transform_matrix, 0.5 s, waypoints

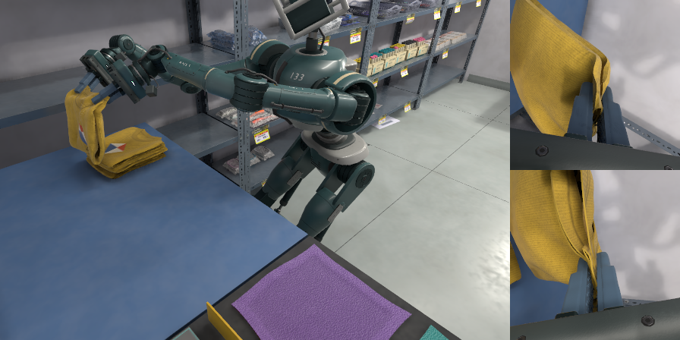R 714 -195 1045, 75 50 -44, 43 15 89, 6. L 680 -83 1047, 90 2 -43, 43 13 90, 7. Base. Camera 720 903 1416, -39 -73 -56, -88 47 0
right matrix: -0.507 0.430 0.747 0.714 0.856 0.146 0.497 -0.195 0.105 0.891 -0.442 1.045; gripper: 0.006
left matrix: -0.076 0.426 0.902 0.680 0.991 0.130 0.022 -0.083 -0.108 0.896 -0.432 1.047; gripper: 0.007
base: 0.000 0.000 0.000

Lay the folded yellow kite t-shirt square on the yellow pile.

right matrix: -0.522 0.419 0.743 0.718 0.846 0.148 0.512 -0.203 0.105 0.896 -0.431 1.034; gripper: 0.005
left matrix: -0.090 0.413 0.906 0.682 0.990 0.133 0.038 -0.091 -0.104 0.901 -0.421 1.036; gripper: 0.000
